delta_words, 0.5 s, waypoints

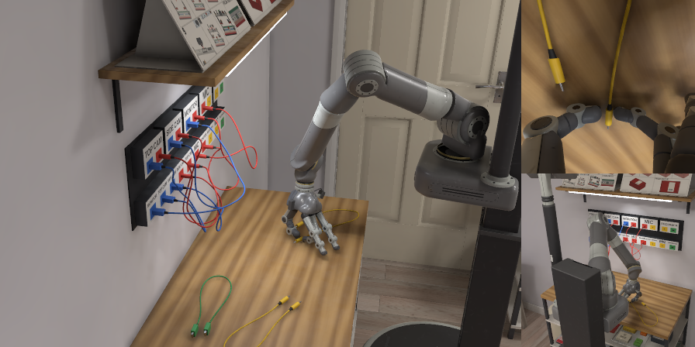R 142 1069 1770, -3 99 -11, 68 -6 -73, 17, tips 0 -22 156, 30 123 158, 0 18 160, -30 124 158. Base. Camera 1852, 0 42 91, 100 -1 0

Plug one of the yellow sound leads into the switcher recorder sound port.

R right 2 down 5 near 3 tipaway 0 close 11t500504502i500501499m500493501r500501499 B500500500
